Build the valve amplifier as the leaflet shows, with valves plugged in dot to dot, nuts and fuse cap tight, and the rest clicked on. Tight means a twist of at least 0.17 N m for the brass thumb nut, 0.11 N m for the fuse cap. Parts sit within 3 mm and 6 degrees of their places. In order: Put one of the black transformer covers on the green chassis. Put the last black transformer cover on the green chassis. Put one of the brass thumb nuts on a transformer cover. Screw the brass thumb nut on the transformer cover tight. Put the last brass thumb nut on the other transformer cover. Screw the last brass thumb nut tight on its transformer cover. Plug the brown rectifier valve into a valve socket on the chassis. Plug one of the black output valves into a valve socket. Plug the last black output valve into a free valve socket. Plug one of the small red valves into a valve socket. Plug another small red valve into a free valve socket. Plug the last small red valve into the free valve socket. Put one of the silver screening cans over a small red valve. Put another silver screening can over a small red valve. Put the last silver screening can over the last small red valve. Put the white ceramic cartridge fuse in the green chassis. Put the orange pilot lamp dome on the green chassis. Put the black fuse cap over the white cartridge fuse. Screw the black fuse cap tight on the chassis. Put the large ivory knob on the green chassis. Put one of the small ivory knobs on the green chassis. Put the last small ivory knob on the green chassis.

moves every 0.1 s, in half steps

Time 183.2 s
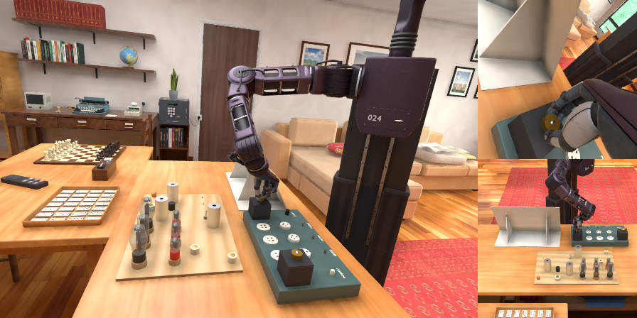C517 R527590440500600500577500564015t510523604i521551606m506550605r492534552l483533546e507502471

R503500503500590500500t506523492r500500498l500500498
R504500504500588500500
R504500504500588500500t507523492r500500498l500501498
R505500506500590500500
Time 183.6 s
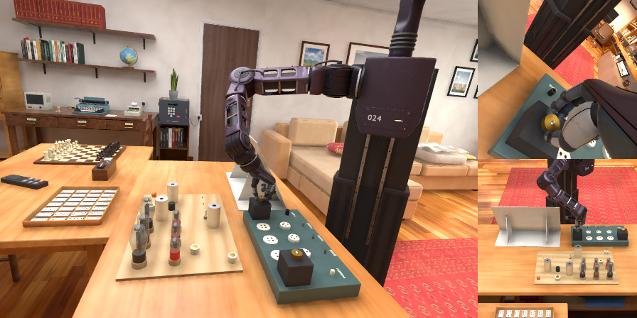C517 R527590440500600500600500509015t510523604i521551605m506550605r492533549l482534544e508502483

R505500506500584500500t506518495i497491497m499492497
R505500506500558500500t502506499i499497499m499497499r500500501l500500501
R505500506500530500500t500499500i500501500m500501500
Rt500497500i501503500m501503500
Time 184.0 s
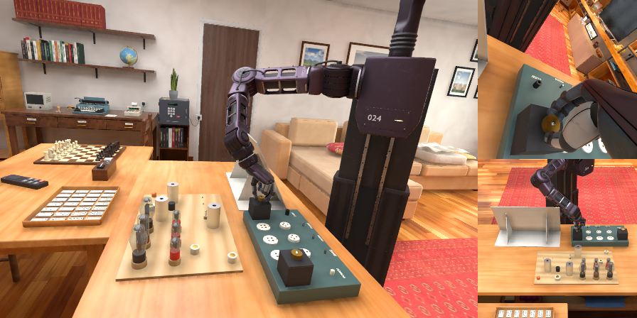C517 R527590440500600500597500475017t509522604i521552606m506551606r492533550l482534545e511501493

R507500504500504500500t501495500i501505500m501505500l500499500
Rt503494500i500508500m500509500r500500502l500500501
R506500503t503496500i499506500l500500503
Rt502501500m499504500l500500503
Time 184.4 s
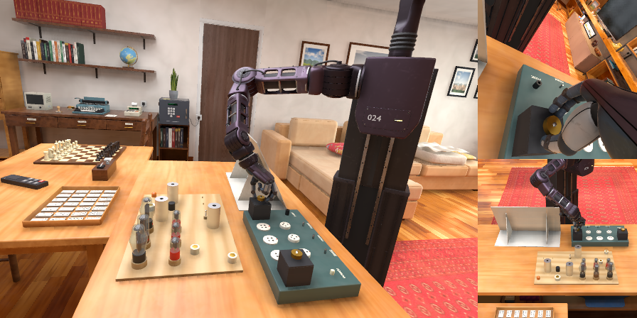C517 R527590441500600499596500473031t511516604i521559606m506560606r492533551l482534546e511501494

Rt501503500i499501500r500500502
R504500502501494501500m499499500l500500501
R504500502501464501500r500500502l500500501
R504500502500432500500r500500502l501499502
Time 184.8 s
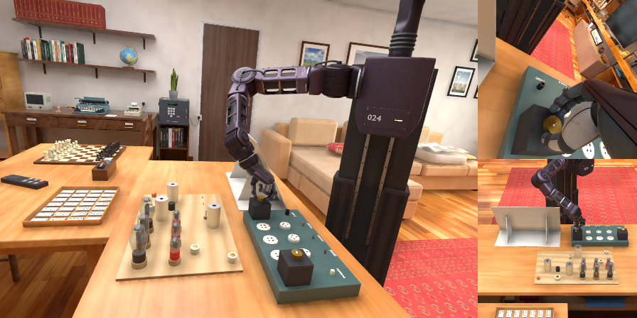C517 R527590441499600500598501481029t512518604i520560606m505560606r492533553l482533548e510501492

R506502500500414500500
R506502500501412501500e485510423
R504500502501412501500
R503498503501410501500t501500500
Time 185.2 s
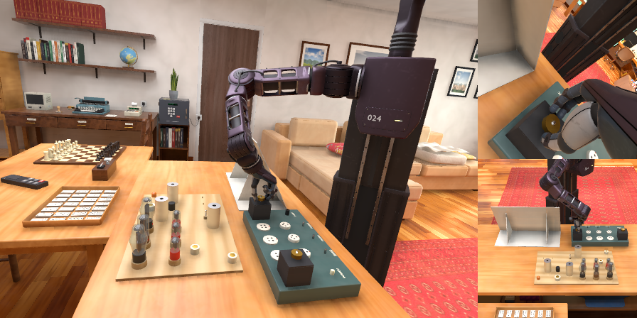C517 R527590440500600499588501547029t512518605i520560606m505560606r492533555l482532550e508503479

R506500503501410501500e495504431
R504502502501410501500
R504502502501412501500
R504500502501410501500t500505500i500494500m500494500e500498450
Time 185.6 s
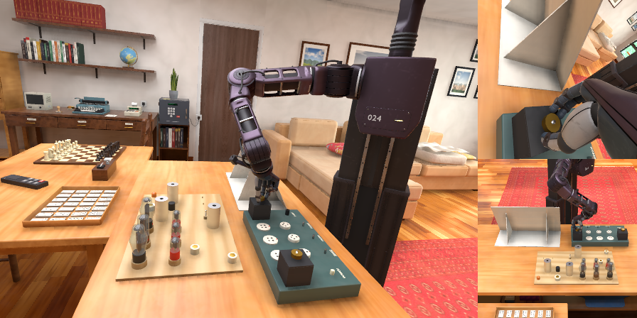C517 R527590441500600499544501590029t513519605i520560606m505559606r492533555l482532550e507503468

R504500502500410500500e503494445
R504500502500418500500t500505500i500493500m500494500e503486451
R504500502501446501500t500499500i500493500m500494500
Ri499498500m500494500
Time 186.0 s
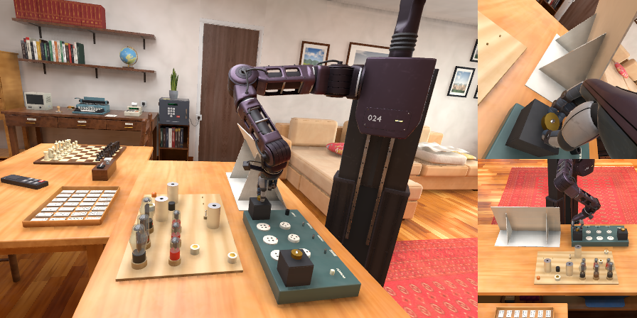C517 R527590441500600500499500600019t513522605i521554606m505552606r492533555l482532550e507501459

Ri499499499m500494500
R503502500500508500500t500507499i499493498m500497498
R504502499500536500500t501516496i499489497m500494496r500501498l500501499
R504502499499566501500t502523492i498486495m500490494r500500497l500500498
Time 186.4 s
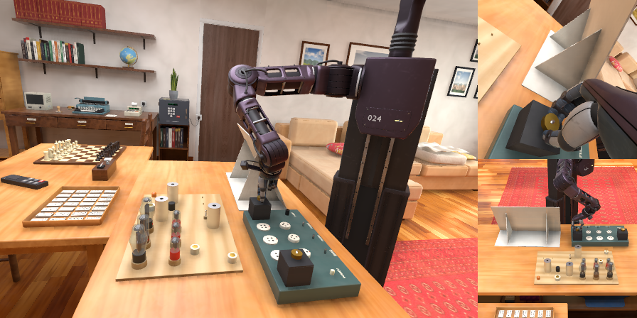C517 R527590441500600500506500600017t512522605i521553606m505550606r492534555l482533550e507501459

R503502500499584501500t503523492i497486495m499489494e496498540
R503500500500588500500i497486495r500500498l501500498
R504500502500590500500r500500498l501500498
R504500502500590500500t505522492m500490495r500500498
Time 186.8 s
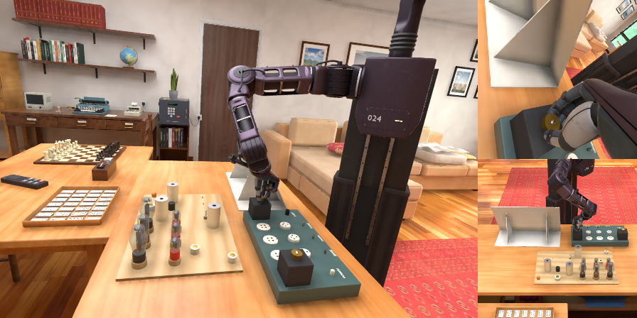C517 R527590440500600500566500575015t511523604i520552606m504549605r492533551l483533547e507502468

R503500503499590501500r500500498l500500498
R504500504499588501500
R504500504500588500500t506522492r499501498l500500498
R504500504500588500500
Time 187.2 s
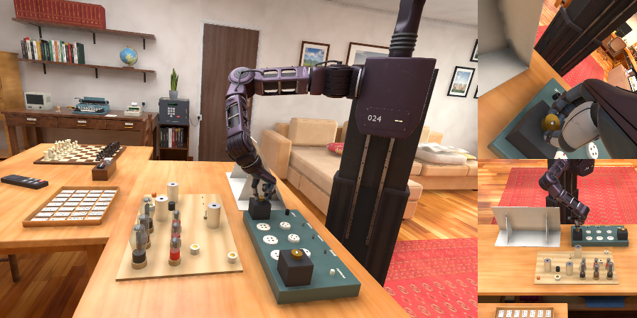C517 R527590440499600500595501531015t511523604i520551606m505549605r492534549l483533545e508502480

R504500504500588500500
R505500506500584500500t505517495i498490497m500493497l500501499
R505500506500558500500t502506499i499497499m500498499l500501500
R505500506500530500500t500499500i500501500m500501500l500500501
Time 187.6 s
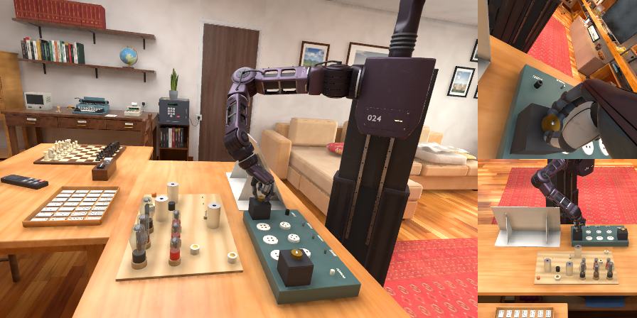C517 R527590440499600500597500475017t510522604i520552606m505551605r491534548l482534544e510501492

R507500504500510500500t501497500i500503500m500503500
R507500504t501495500i500505500m500504500
Rt502494500i500508500m500509500r500500502l500500501
Rt502496500i500506500r500501504l500500503
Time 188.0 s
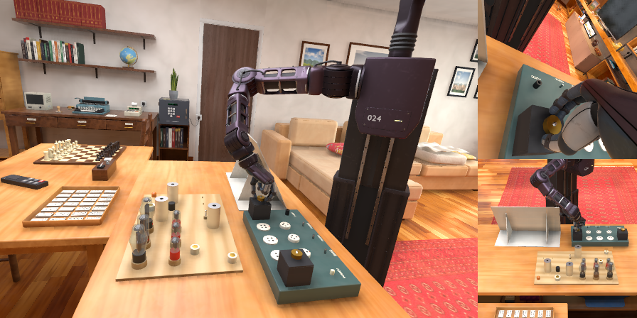C517 R527590441500600500596500473030t511516604i520559606m505558605r491534550l482533545e511501493

Rt502501500i500503500m500504500r500500504
R504500502500480500500r500499504
R504500502500448500500l501500501
R506500500501422501500r500500502l501500501
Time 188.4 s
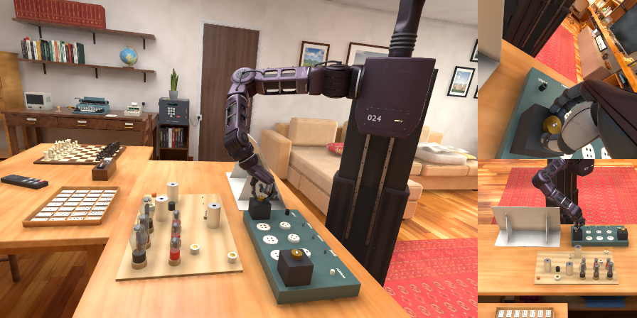C517 R527590441500600499600500495030t513518604i520560606m505560605r492533554l482533548e510502490

R506502500501412501500t500501500i500499499l500500501e484508425
R504502502501410501500l500500501
R503500503500410500500l500500501
R504500502500410500500e494504429
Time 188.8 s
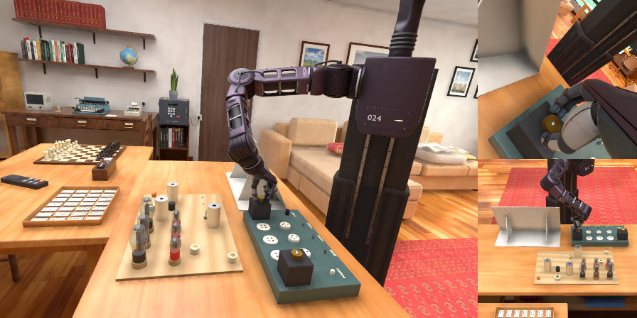C517 R527590441500600499584500554029t513518604i520559605m505560605r492534555l482533549e507503478

R504500502501410501500l500500501
R504500502501412501500
R504500502501412501500
R504500502500412500500t500505500i500496500m500495500e501496449
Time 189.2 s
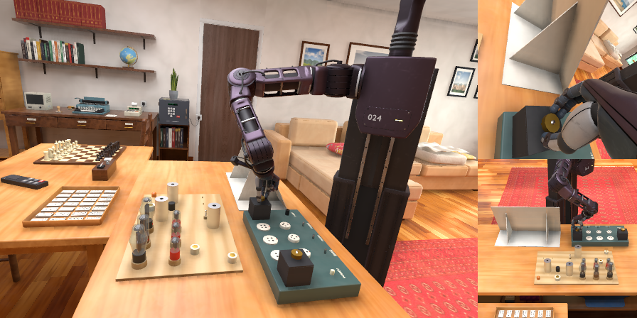C517 R527590441500600499537500593028t513519604i520559605m505560605r492534555l482533550e507503467

R504502502499410501500e502484446
R504500502500430503500m500495500l501500500
R504500502501464501500t500499500i500496500m500495500
Ri500501500m500495500
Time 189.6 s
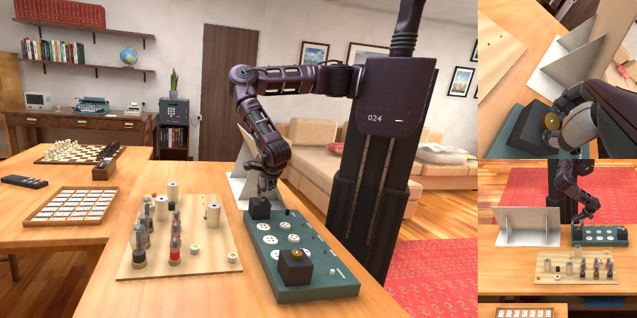C517 R527590441500600500498500600020t513521605i520556605m505553606r492534555l482533550e507501459

R503502503500500500500m500494500
R503502500500518500500t500501500i500499500m500499499
R504502499500550500500t500508498i500496499m500497498
R504502499500578500500t501513497i499493499m500495497r500500497l500500498e496496531
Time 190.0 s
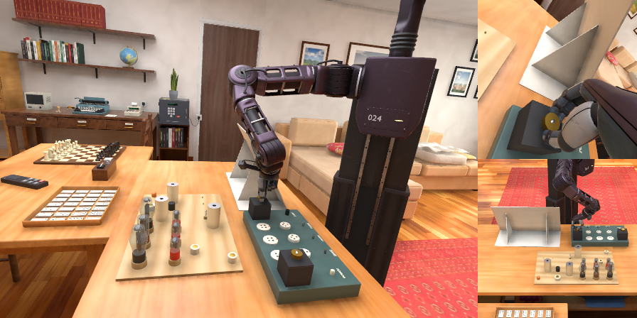C517 R527590440500600500519500598018t512523604i520555605m505551605r492534555l482533550e507502460

R504500502499588501500t501510498i499496499m500495498
R503500503500588500500t502511498i499495499m500494498l501500498
R504500504500588500500t503513496i499494498m499493497r500500498l501500498
R504500504500588500500t503516495i499493498m499492496r500500498
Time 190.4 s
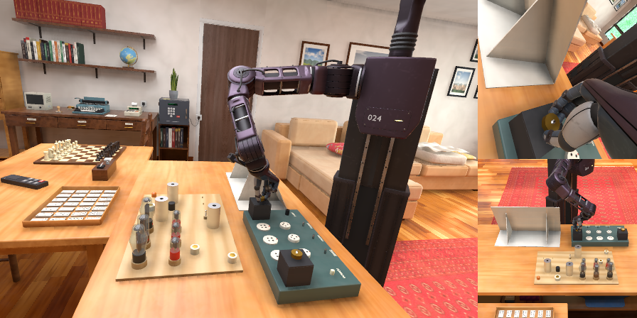C517 R527590440500600499566500575016t511523604i520553605m505551605r492534552l483533547e507502469

R504500504500588500500t504518494i499493498m499491496r500500498l500500498
R504500504500588500500t504520494i499492498m500491496r500500498l500500498
R505500506500588500500t505521493r500500498
R505500506500588500500i499492497r500501498l500501498
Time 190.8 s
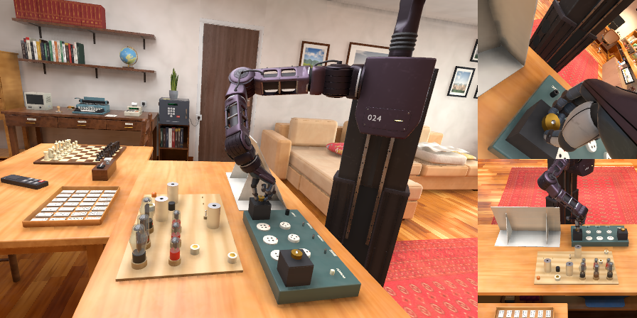C517 R527590440500600499599500516016t511523604i520553605m505550605r492534549l482533545e508502482

R507500507500588500500
R507500507500572500500t503511497i499496499m500495498
R508500506501542499500t500499500i500500501m500499500r500499501l500499501
R508500506501518499500t501498500i500502500m500502500
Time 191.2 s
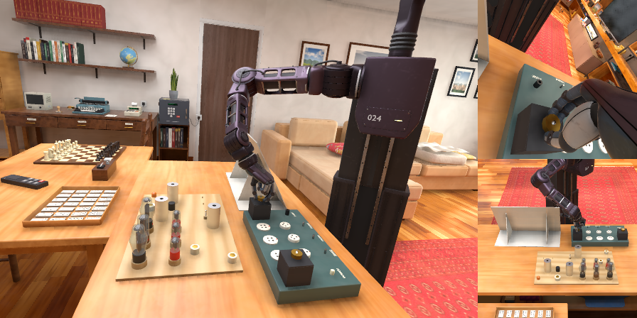C517 R526590440500600500597500475017t510522604i520553605m505551605r492534549l482534544e510501493

R507500504t501496500i500504500m500504500
Rt502496500i500506500m500508500r500500502l500500501
Rt503497500m500508500r500500503l500500503
Rt502500500m500505500
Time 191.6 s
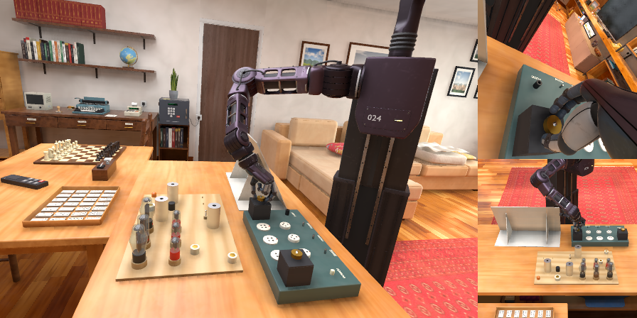C517 R527590441500600500596500473029t512517604i520559605m505560605r492533552l482533547e511501493

R506500500501494501500l501499502
R506500500501466501500r500500502l501499502
R504500502500434500500l500500501
R504500502500414500500r500500502l500501502
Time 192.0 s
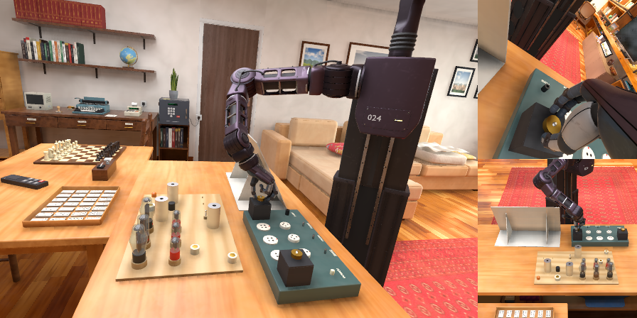C517 R527590441500600500600500494029t512518604i520559605m505560605r492533554l482532549e509502489

R504500502501410501500l500500501e485506423
R504500502501410501500r500500501l500500501
R504500502501410501500
R506502503500410500500
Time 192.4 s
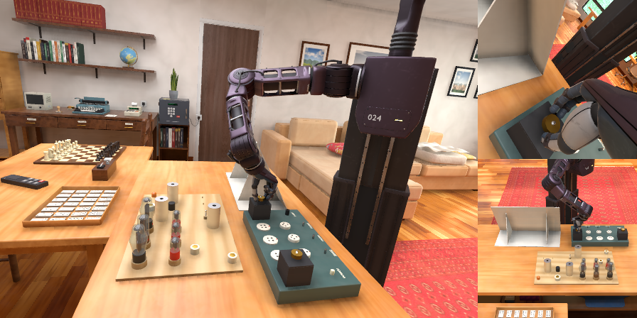C517 R527590440500600499580500561029t512518604i520559605m505560605r492533555l482533550e507503476

R506502503500410500500e498504439
R504500502501412501500
R503500500500412503500t500505500i500495500m500495500
R504500502501412501500e501492449
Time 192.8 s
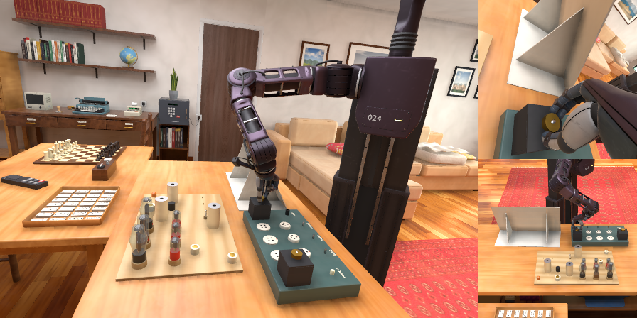C517 R527590440500600499529501596024t512521604i520557605m505558605r492533555l482533550e507503466

R504500502500418500500i500495500m500495500e503484448
R504500502501446501500t500499500i500495500m500495500
Ri500499500m500495500
Rm500495500
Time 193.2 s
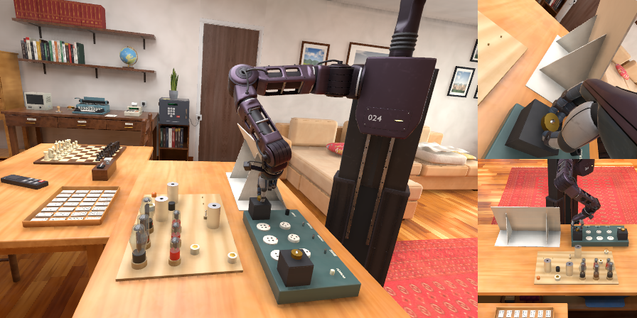C517 R527590441500600500498500600020t513521604i520555606m505552605r492533555l482533550e507501458

R503502500500506500500m500495500
R503502500500534500500t500502500i500498500m500499500
R503500500499566501500t501509499i499495499m500497498l500500499
R503500500499584501500t501515496i499492497m500493496r500500498l501500498
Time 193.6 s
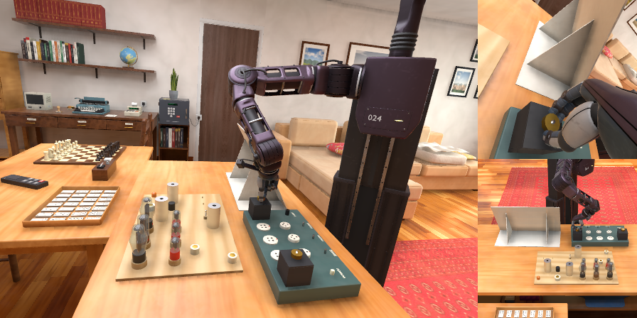C517 R527590441500600500527501596017t512522604i520553606m505551606r492533555l482533549e507502461

R504502502500588500500t502516495i499492497m500492495e497500541
R504500502500588500500t503517495i499491497m499491496r500500497l501500498
R504500502500588500500t504519494i499491497m499490496l501500498
R504500502500588500500t505521493i498490497m499489495r500500498
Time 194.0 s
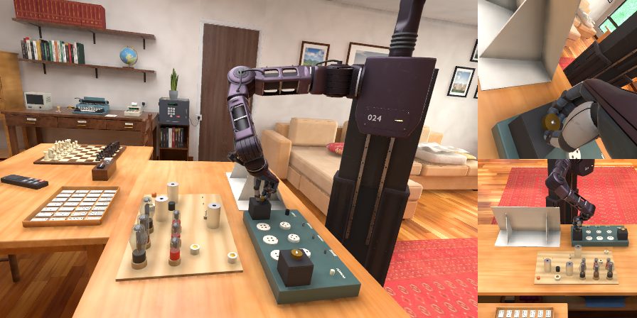C517 R527590440500600500572500569016t511523604i520552605m505550605r492533552l483533547e507502471

R504500504500588500500r500500498l500500498
R504500504500588500500r500500498l500500498
R505500506500588500500r500500498
R505500506500588500500
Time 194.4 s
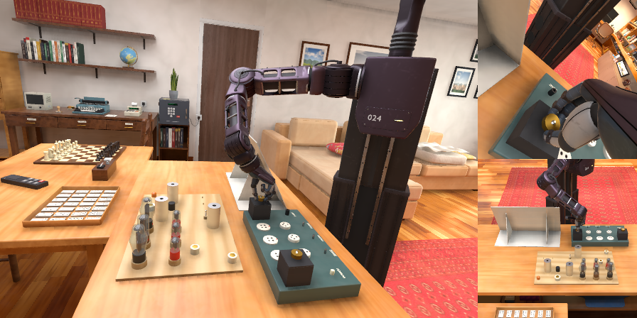C517 R527590440500600500600500508016t511523604i520552605m505550605r492533549l483533545e508502483

R505500506500584500500t504516495i499492498m500493497l500501499
R505500506500558500500t502506499i500498499m500497499l500501500
R507500504500530500500t500499500i500501500m500501500r500500501l500500501
R507500504t501497500i500503500m500503500
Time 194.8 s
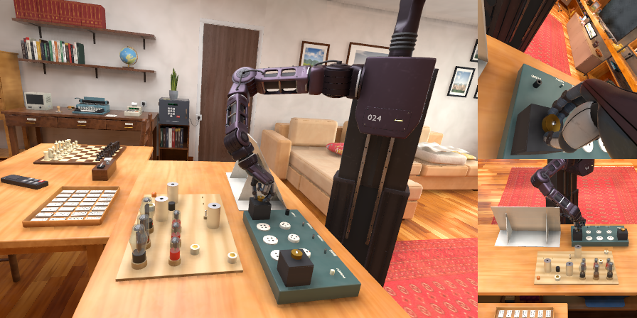C517 R527590440500600500596500473019t510521604i520553605m505552606r492533550l482533545e510501493

Rt501495500i500505500m500504500
Rt502495500i500506500m500509499r500500503l500500501
Rt502498500l500499502
Rt502501500m500504500r499500503l500500501
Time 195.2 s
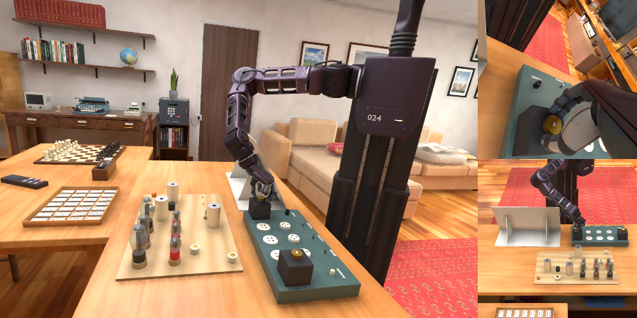C517 R527590441500600500596500473030t512517604i520559605m505560605r492533552l482532547e511501493

R506500500500482500500t501502500r499501503l500500501
R504500502501448501500l500500501
R504500502501422501500
R506500500500412500500l500500501e484508425
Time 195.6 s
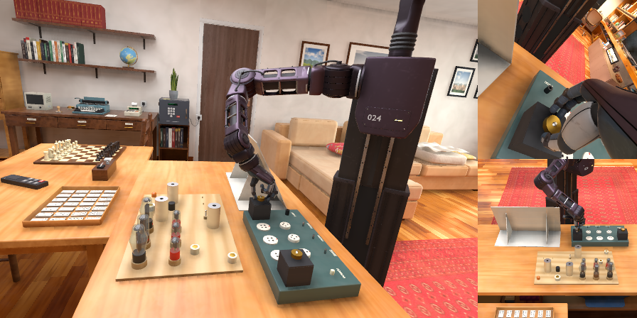C517 R527590441500600500600500510029t513519604i520560605m505560605r491534555l482532548e509502487

R506500500500410500500l500500501
R504500502501410501500l500500501
R503500503501410501500l501500502
R503500503501410501500e496502435
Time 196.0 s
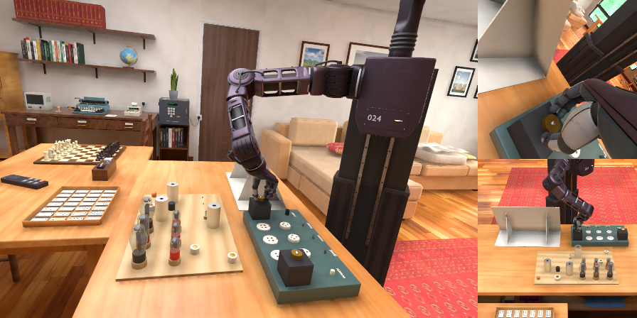C517 R527590441500600499575500566029t513518604i520560605m505560605r491534555l482532549e507503475

R504500502500410500500l500500501
R504500502500410500500
R504502502501412501500t500505500i500495500m500495500e501498452
R504502502500412503500e503488445
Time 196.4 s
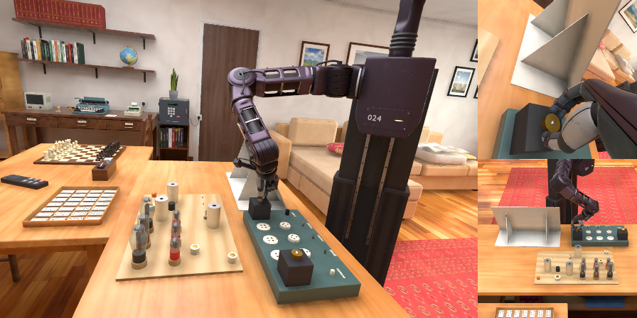C517 R527590441500600499522501598024t513521604i520557605m505557605r491534555l482532550e507503464

R506500500499430501500i500495500m500495500
R504500502500464500500t500499500i500495500m500495500
Ri500499500m500495500
Rm500495500
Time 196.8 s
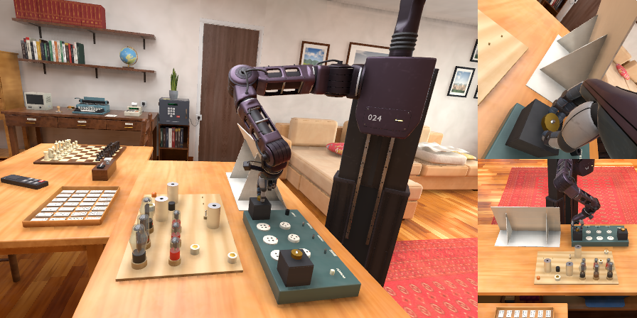C517 R527590441501600499497501600020t513521604i520555606m505552606r491534555l482532550e507502459

R503502500501520501500m500495500
R504502499501552501500t500507499i499495499m500498499e498498513
R506500500500578500500t501512497i499493498m500496497r500500498l501501498
R503500500499586501500t502516496i499491498m500493496
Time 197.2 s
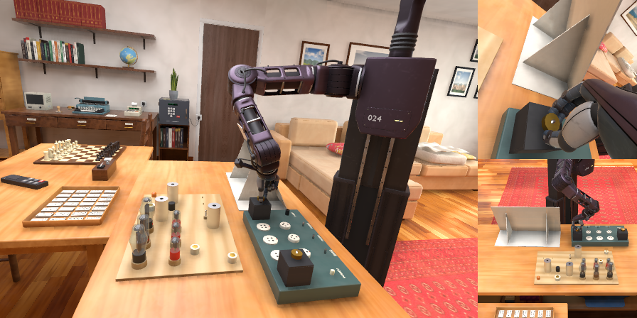C517 R527590441500600500534500594017t512523604i520553605m505551605r491534554l482533549e507501462

R504500502499588501500i499491497m500492496r500500497l501500498
R504500502500588500500t503516495i499490497m500491496l500500498
R503500503500590500500t504519494r500500498
R503500503500588500500t504521493i498490496m499490495r500500498l500500498
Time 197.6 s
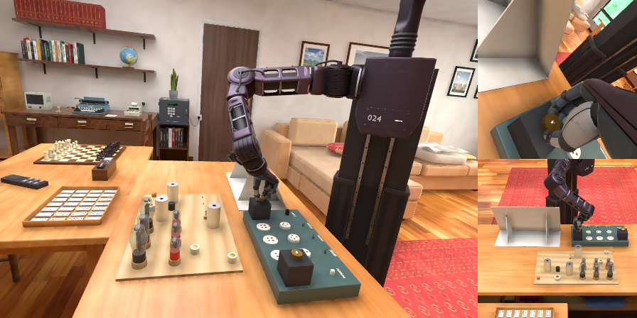C517 R527590440500600500582500557016t511523604i521552605m506550605r491534552l482533547e507502472

R504500504500588500500t505521493r500500498l501501498
R504500504500588500500r500500498
R505500506500588500500r500501498l500501498
R505498506500588500500
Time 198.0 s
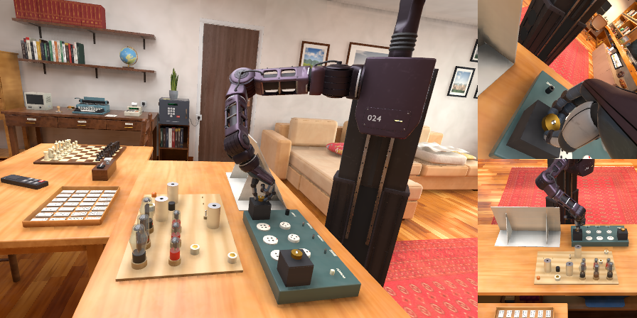C517 R527590440500600500600500501015t511523604i520552605m505550605r492534549l482534544e509502485

R505498506500572500500t503511497i499495499m500495498r500500499
R507500507500544500500t501500500i501500500m500499500r500499501l500500501
R507500504500518500500t500498500i500502500m500502500
R507500504t501496500i500504500m500504500
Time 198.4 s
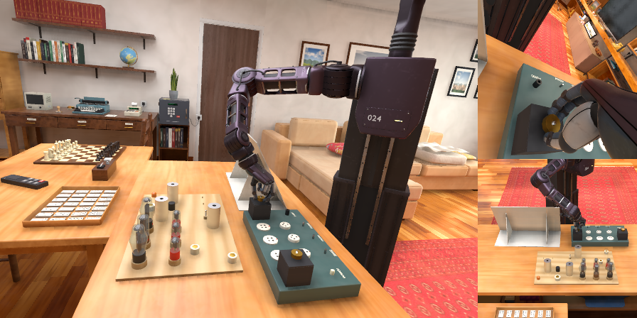C517 R527590440500600500596500473020t509521604i520554605m505552605r492534550l482534545e511501493

Rt502495500i499506500m500508499r500500502l501499502
Rt503496500i500505500m500508499
Rt502500500m500505500l500499503
R506500500500494500500r500500502l500499502
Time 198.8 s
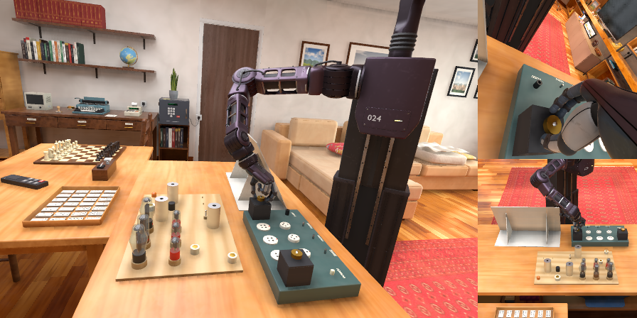C517 R527590441500600500596500473030t512517604i520559605m505560605r492533552l482533547e511501493

R506500500500466500500i500501500l500499502
R506500503501434501500r500500502
R504500502501414501500r500500502l500500501e482506426
R504500502501410501500l500500501
